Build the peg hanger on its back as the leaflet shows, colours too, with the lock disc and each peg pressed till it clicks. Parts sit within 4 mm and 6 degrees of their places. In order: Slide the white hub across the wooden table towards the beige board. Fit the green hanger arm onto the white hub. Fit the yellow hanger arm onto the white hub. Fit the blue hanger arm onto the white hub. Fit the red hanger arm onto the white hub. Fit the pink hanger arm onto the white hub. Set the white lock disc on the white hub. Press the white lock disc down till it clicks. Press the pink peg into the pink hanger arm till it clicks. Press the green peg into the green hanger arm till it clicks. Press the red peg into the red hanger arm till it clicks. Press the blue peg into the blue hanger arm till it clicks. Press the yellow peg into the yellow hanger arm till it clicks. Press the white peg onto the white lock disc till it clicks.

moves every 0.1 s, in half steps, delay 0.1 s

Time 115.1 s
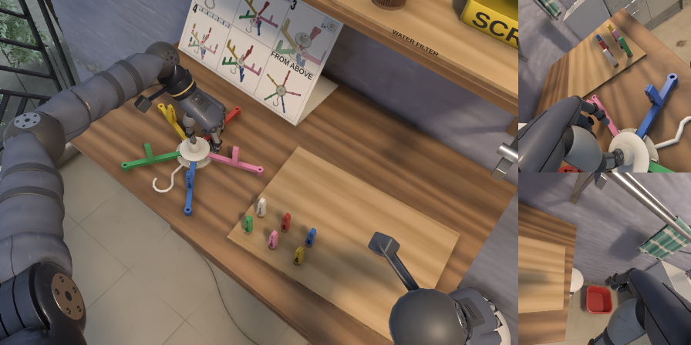C556 R570669299500600500591500540096t515488623i521606624m504606625r487607622l472604602e564642212 L478726421498600501411498545023t523481624i521423627m506462569r490460566l479461560e414664372

Lt499500500
Lt498500500
hold
Lt498500500e499510496
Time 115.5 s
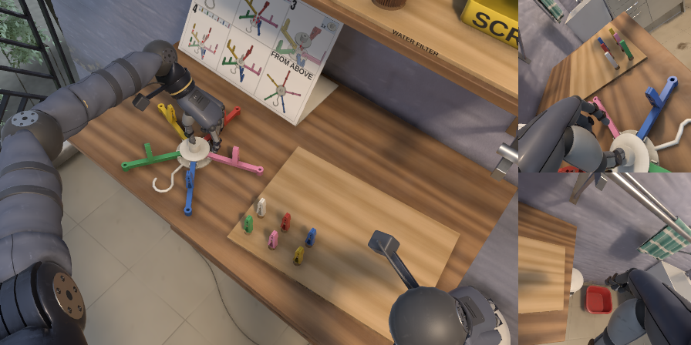C556 R570669299500600500591500540096t515488623i521606624m504606625r487607622l472604602e564642213 L478725420500600500411500545024t523481625i521423627m506462569r490460566l479461560e414664372

Le501520496
Le503526495
Le505530494
Le506532494
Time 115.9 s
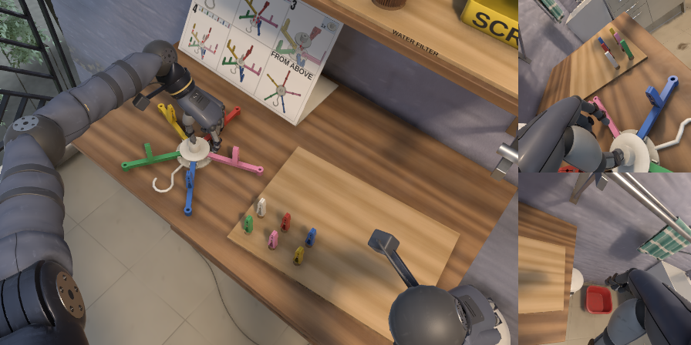C556 R570669299500600500591500540096t515488623i521606624m504606625r487607622l472604602e564642213 L478725420500600500411500545023t522481625i521423627m506462569r490460566l479461560e414667371

hold
Le504512499
hold
hold
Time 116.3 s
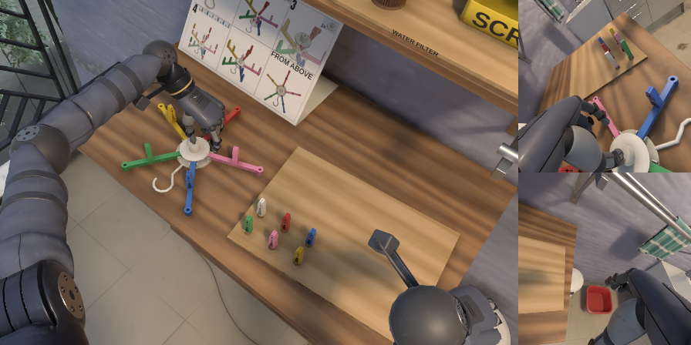C556 R570669300500600500591500540096t515488623i521606624m504606625r487607622l472604602e564642213 L478725420500600500411500545023t522481625i521423627m506462569r490460566l479461560e415672370

hold
hold
L499478498
L503458495
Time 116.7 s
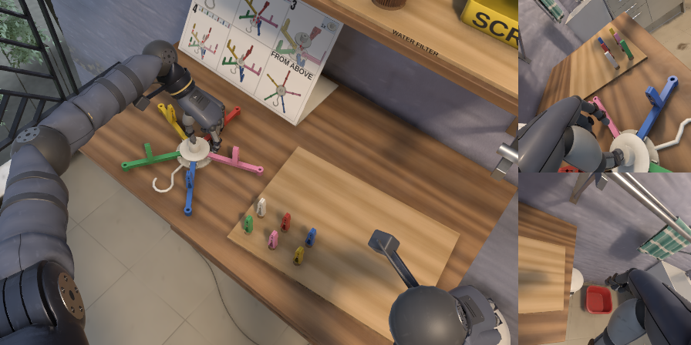C556 R570669300500600500591500540096t515488623i521606624m504606625r487607622l472604602e564642213 L478723420500600500411500545023t522481625i521423627m506462569r490460566l479461560e414671370

L515450474502500499500
L534458446505502496500
L547470423508504493500e461510483
L553480413514506490500e467544475
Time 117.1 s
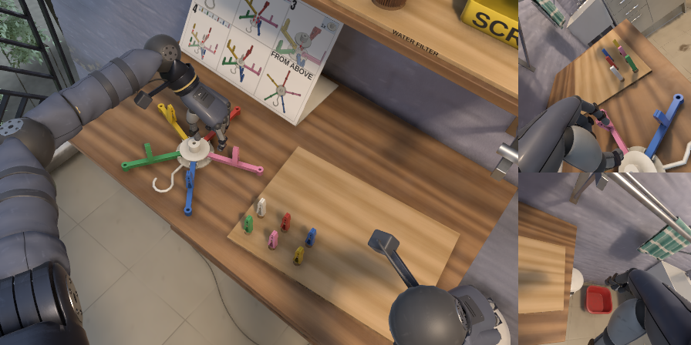C556 R570669299500600500591500540096t515488623i521606624m504606625r487607622l472604602e564642213 L485714410502600504412500547024t522481625i521423627m506462569r490460566l479461560e408668369

L554486410517506486500e470552470
L557488405520508483500e472544471
L557492401519508481500e479540473
L557496401519508481500e485534477
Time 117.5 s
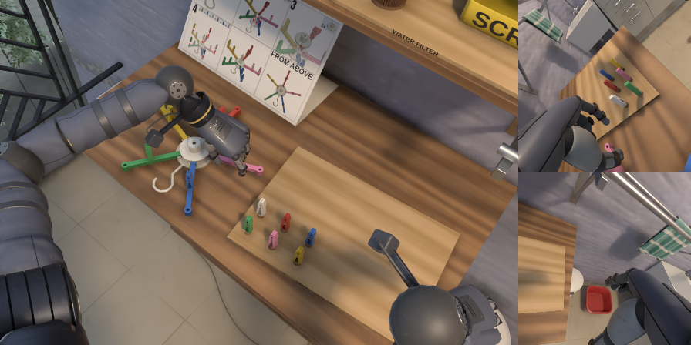C556 R570669300500600500591500540096t515488623i521606624m504606625r487607622l472604602e563642213 L495712394512598516414502551024t522481625i521423627m506462569r490460566l479461560e403675364

L559500400519508481500e491526484
L559504400518508482500
L555508408516508485500
L551514420513506488500
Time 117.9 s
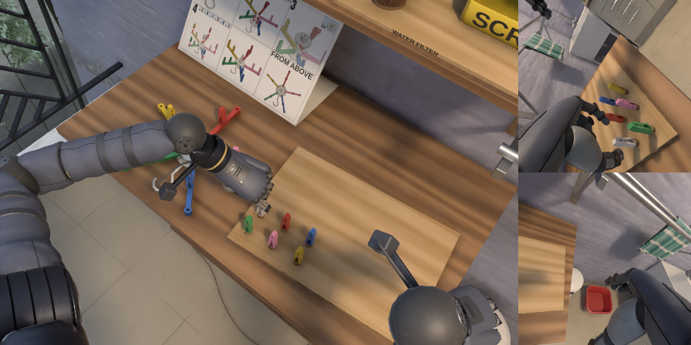C556 R570669299500600500591500540096t515488623i521606624m504606625r487607622l472604602e564642213 L510713371527592530418506557024t522481625i521423627m506462569r490460566l479461560e402681361

L535524443506504492500
L518532469
L507526489
hold
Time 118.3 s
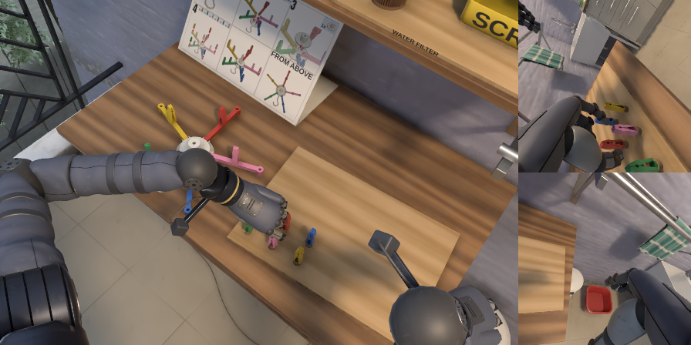C556 R570669299500600500591500540096t515488623i521606624m504606625r487607622l472604602e564642213 L515717362530590532419507558024t522481625i521423627m506462569r490460566l479461560e404683361

hold
hold
Lt499493500i500498499
Lt497495501
Lt497495501
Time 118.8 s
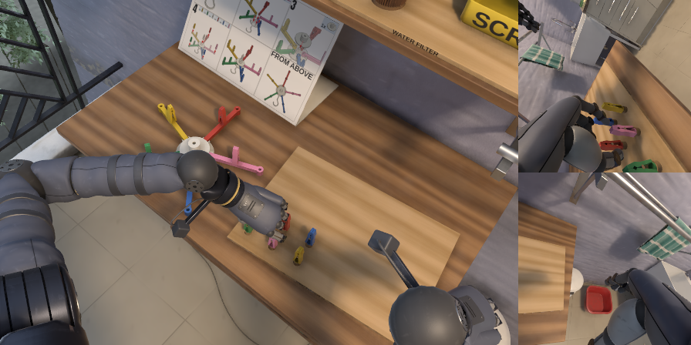C556 R570669299500600500591500540096t515488623i521606624m504606625r487607622l472604602e563642213 L515718363531590532419507558022t522480625i521423626m506462569r490460566l479461560e404684361

Lt499494500
Lt500493500
Lt501493500
Lt501493500
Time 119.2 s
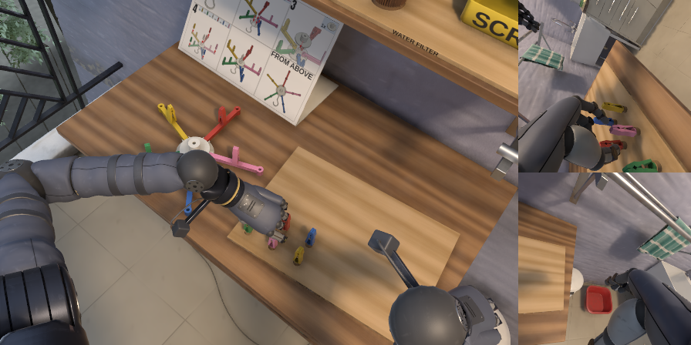C556 R570669299500600500591500540096t515488623i521606624m504606625r487607622l472604602e564642213 L515718363531590532419507558015t520472625i521421626m506462569r490460566l479461560e404684361

Lt501492499
hold
hold
L499516498
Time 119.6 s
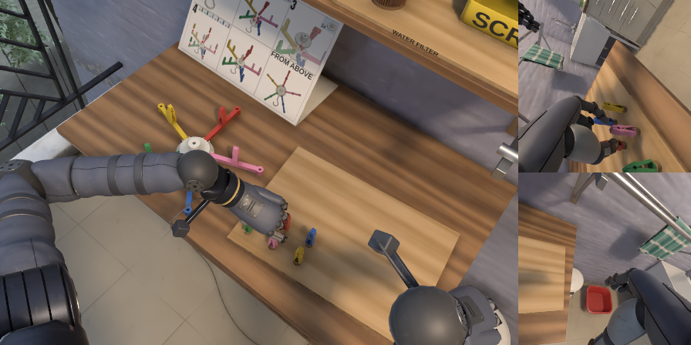C556 R570669299500600500591500540096t515488623i521606624m504606625r487607622l472604602e564642213 L515718363530590532419507558007t521463625i521421626m506462569r490460566l479461560e404684361

L499532498
L499536498
L500530500
L500522500
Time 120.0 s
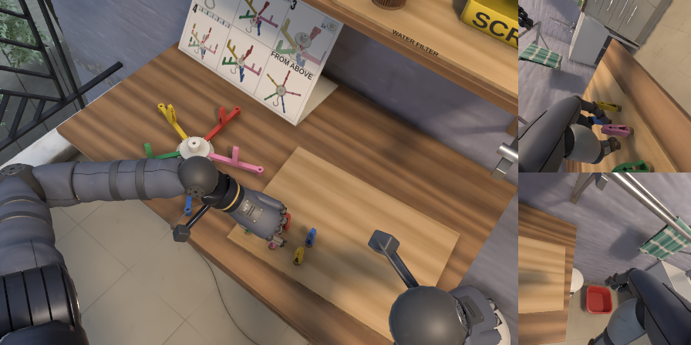C556 R570669299500600500591500540096t515488623i521606624m504606625r487607622l472604602e564642213 L515724362530590532419507558005t521462624i521421626m506462569r490460566l479461560e404687359

L500512500
L499506498
hold
hold
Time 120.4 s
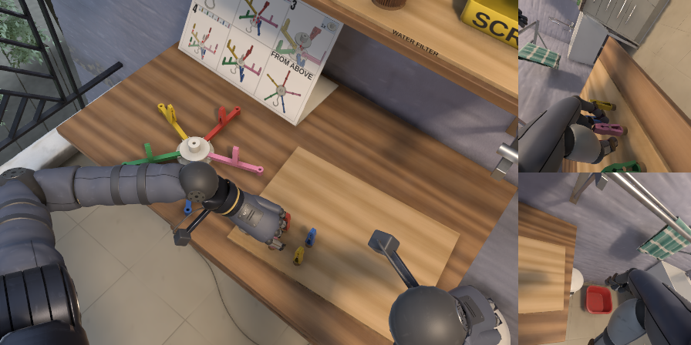C556 R570669299500600500591500540096t515488623i521606624m504606625r487607622l472604602e564642213 L515726363530590532419507558005t521462624i521421626m506462569r490460566l479461560e404687359

hold
Lt500493498i501504500m500501502
Li502503501
Li502503501
Lt500498500i501503501m500501501
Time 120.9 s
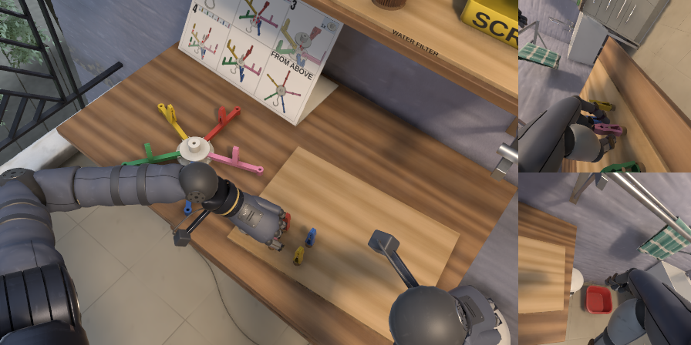C556 R570669299500600500591500540096t515488623i521606624m504606625r487607622l472604602e564642213 L515727362530590532419507558000t521456623i523424627m506463571r490460566l479461560e404687359

hold
Li500504500
Li499504500
Li499504500
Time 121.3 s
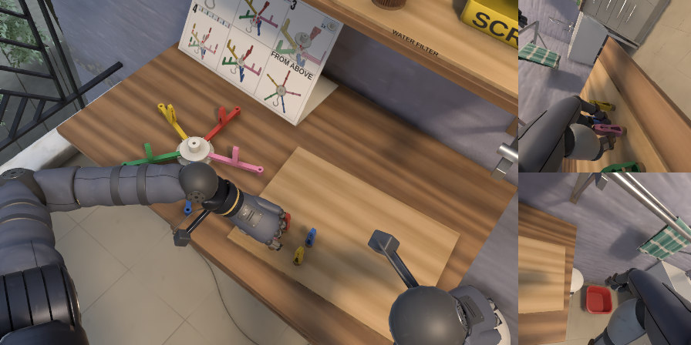C556 R570669299500600500591500540096t515488623i521606624m504606625r487607622l472604602e564642213 L515726362530590532419507558000t521456623i523427627m506464572r490460566l479461560e404687359

Lt500499499i499505500
Lt500500499
hold
Lt501497498
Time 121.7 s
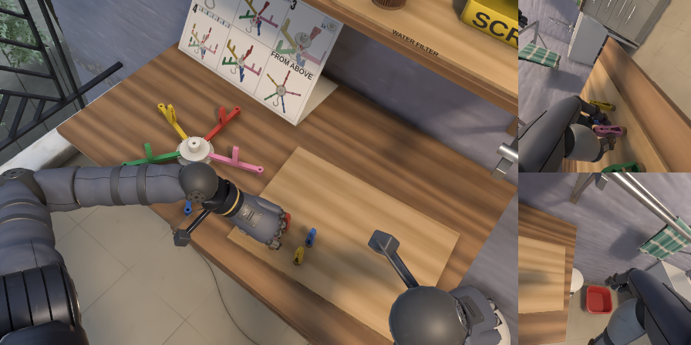C556 R570669299500600500591500540096t515488623i521606624m504606625r487607622l472604602e564642213 L515726362531590532419507558000t521457623i522429627m506464572r490460566l479461560e404687359

L500496500t501494498
L500478500t501492497
L501452502
L498426513
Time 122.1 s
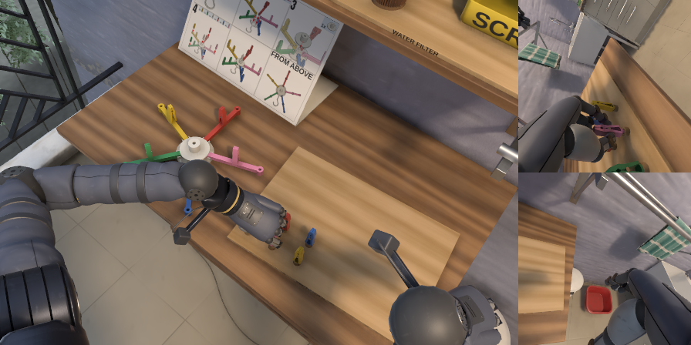C556 R570669299500600500591500540096t515488623i521606624m504606625r487607622l472604602e564642213 L515722363531590532419507558000t521455622i522428628m506464572r490460566l479461560e404685360

L496412528502498499500t499501501
L492424561500492500500t499502502
L485448593498486499500t500500501
L482478612498482499500t501498501
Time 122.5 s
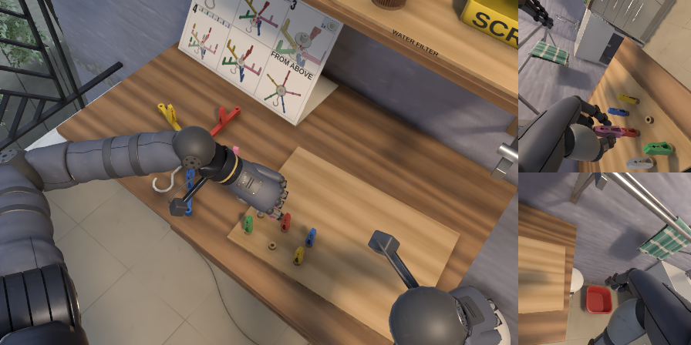C556 R570669299500600500591500540096t515488623i521606624m504606625r487607622l472604602e564642213 L513706375529590533416508554000t520458624i522429627m506464572r490460566l479461560e404679363

L482502619499478498500t501495499
L482522619499478498500t501494498
L483536614500480500500
L486552596500484500500
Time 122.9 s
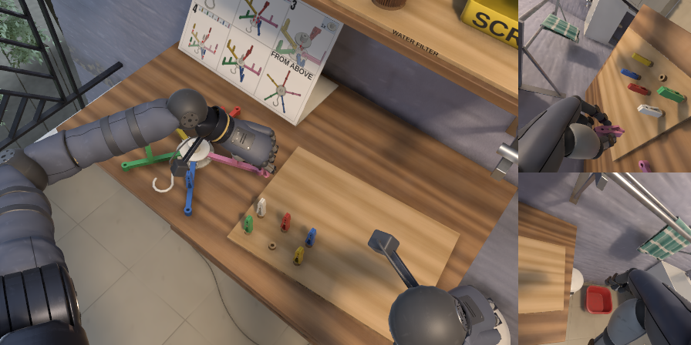C556 R570669299500600500591500540096t515488623i521606624m504606625r487607622l472604602e564642213 L510709397526590535410509542000t521456624i522429628m506464572r490460566l479461560e404679363

L489560574502488499500
L494560542
L498550515
L500528500
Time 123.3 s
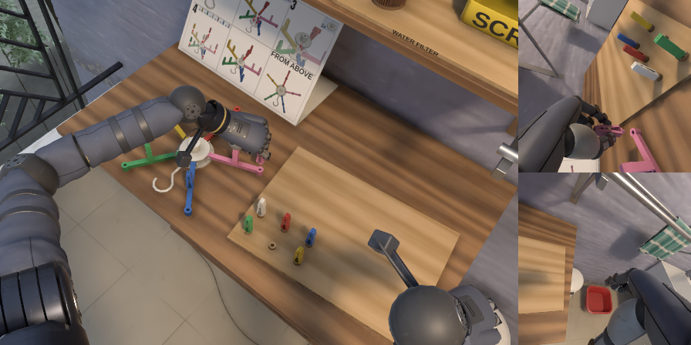C556 R570669300500600500591500540096t515488623i521606624m504606625r487607622l472604602e564642213 L508722411523590537407509536000t521456624i522428628m506464572r490460566l479461560e408684363

L499510498
hold
hold
L501500498504494505500
L505502494505488509500
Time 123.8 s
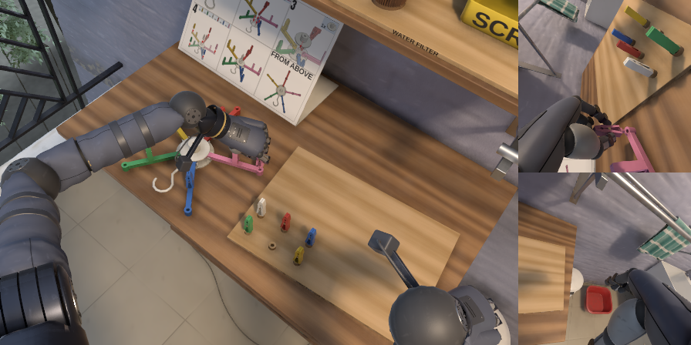C556 R570669299500600500591500540096t515488623i521606624m504606625r487607622l472604602e564642213 L508723411523590538407509536000t521456624i522428628m506464572r490460566l479461560e408684363

L503500495504490507500
hold
hold
L500500500
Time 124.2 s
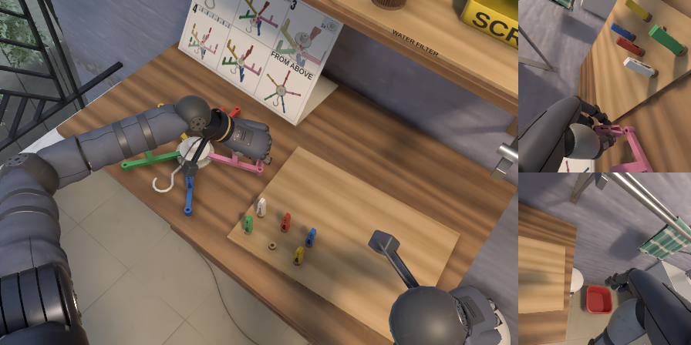C556 R570669299500600500591500540096t515488623i521606624m504606625r487607622l472604602e564642213 L508723410517590541405504530000t521456624i522428628m506464572r490460566l479461560e408682364

hold
L502502499
L500506500
L500506500
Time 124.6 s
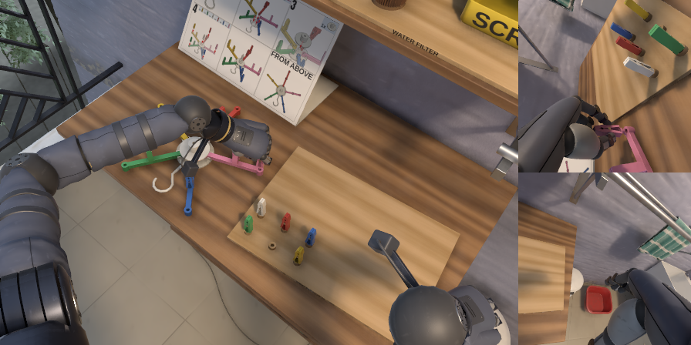C556 R570669299500600500591500540096t515488623i521606624m504606625r487607622l472604602e564642213 L508724410517590541405504530000t521456624i522428628m506464572r490460566l479461560e408683363

L499506498
L499506498
hold
L500504500
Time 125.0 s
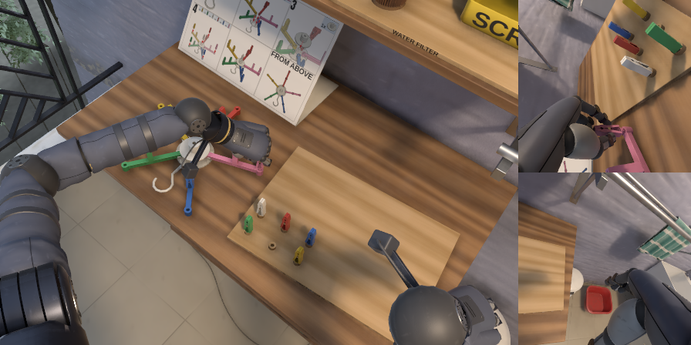C556 R570669299500600500591500540096t515488623i521606624m504606625r487607622l472604602e564642213 L508725410517589541405504530000t521455623i522428628m506464572r490460566l479461560e408683363

hold
hold
hold
L498504501498502499500
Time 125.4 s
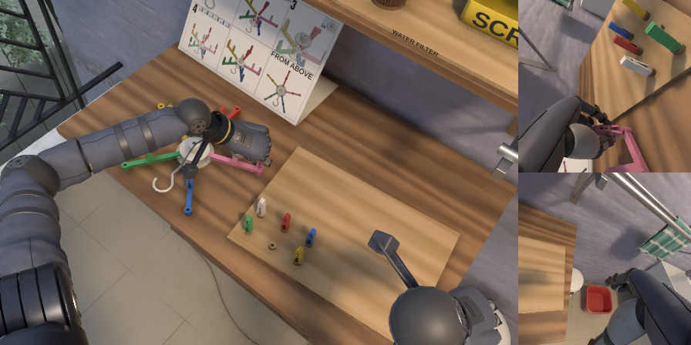C556 R570669299500600500591500540096t515488623i521606624m504606625r487607622l472604602e564642213 L508725410517589541405504530000t521455623i522428628m506464572r490460566l479461560e408683363

L496508501499504496500
L498512501
L498512501t500501499
L499510502498500501500t500503499
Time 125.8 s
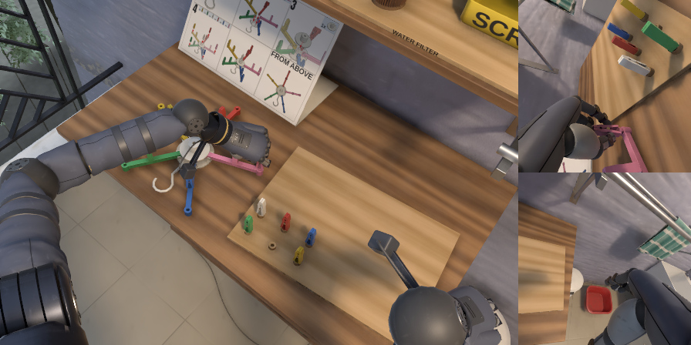C556 R570669299500600500591500540096t515488623i521606624m504606625r487607622l472604602e564642213 L508726410520589541405507532000t521455623i522428628m506464572r490460566l479461560e408684362

Lt500504500m499501501
Lm499501502
Lt500499500m499500503
L498510501t500497500m499499503
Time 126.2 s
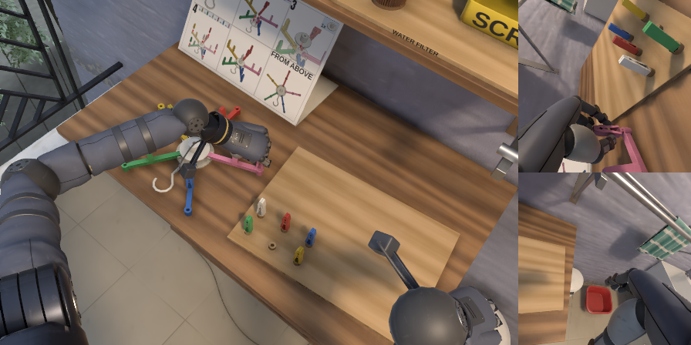C556 R570669299500600500591500540096t515488623i521606624m504606625r487607622l472604602e564642213 L508726410520589540405507532000t520459623i522429628m505465572r490460566l479461560e408685362

L498514501m500498503
L496518501m500498502
L497522503t501498499m500499501
L497526503t501497499
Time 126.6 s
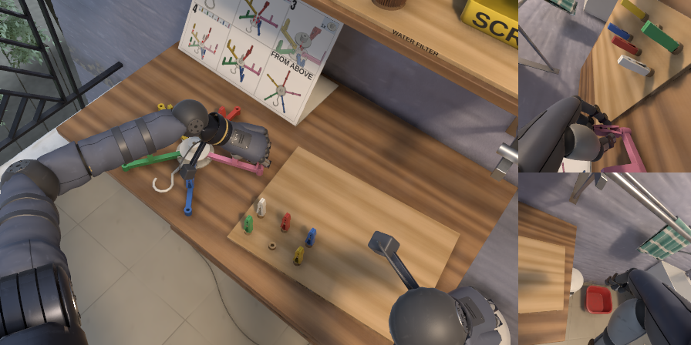C556 R570669299500600500591500540096t515488623i521606624m504606625r487607622l472604602e564642213 L508727410521589540405508532000t521457623i522428628m505464572r490460566l479461560e408685362

L495528504t501496499
L495528504t501495498
L496526501t501495498
Lt501495498m500500501
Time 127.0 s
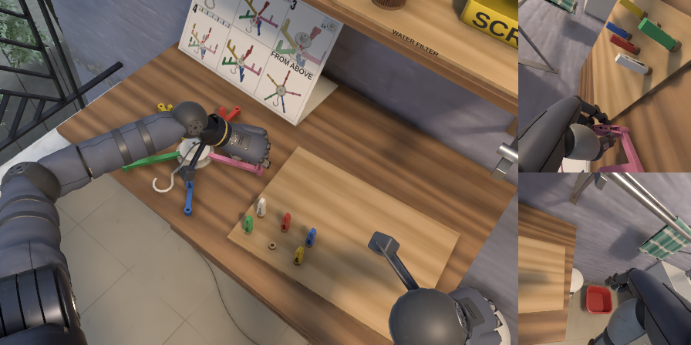C556 R570669299500600500591500540096t515488623i521606624m504606625r487607622l472604602e564642213 L508728410521589540405508532000t521455623i522428628m505464572r490460566l479461560e408686362

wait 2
Lt502513503i500495500m500500501
Lt504515503
Lt504516503i500494500
Lt500503501i500498500m500500501
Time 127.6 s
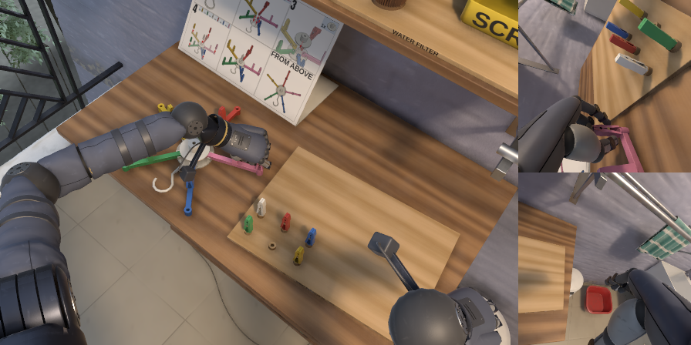C556 R570669299500600500591500540096t515488623i521606624m504606625r487607622l472604602e564642213 L508728410521589540405508532008t524467625i522424628m505464571r490460566l479461560e408686362

Lt498496499
Lt498493499i500502500
Lt499495499
Lm500500501
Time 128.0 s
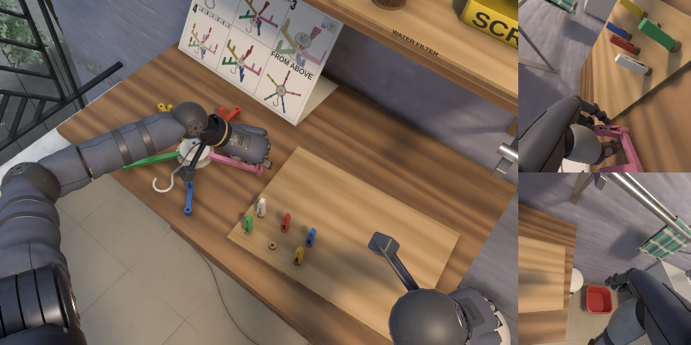C556 R570669299500600500591500540096t515488623i521606624m504606625r487607622l472604602e564642213 L508728410521589540405508532006t523465625i522424628m505464571r490460566l479461560e408686362

hold
hold
L496512501
L498498501
L501478502
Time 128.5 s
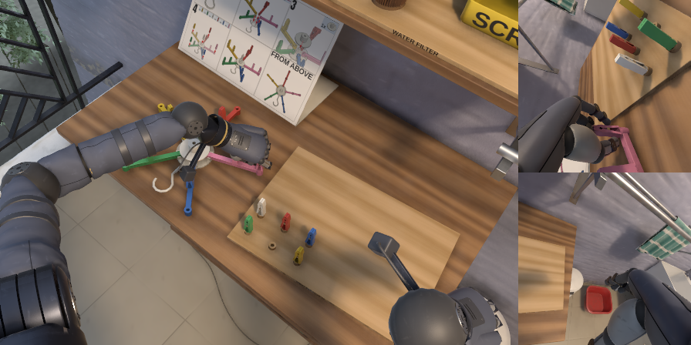C556 R570669299500600500591500540096t515488623i521606624m504606625r487607622l472604602e564642213 L508728410521589540405508532004t523463625i522424628m506464571r490460566l479461560e408686362

L500456500
L497436484t499500500i500498499
L495428462500502500500i499497499
L489446430500512500500t499500500
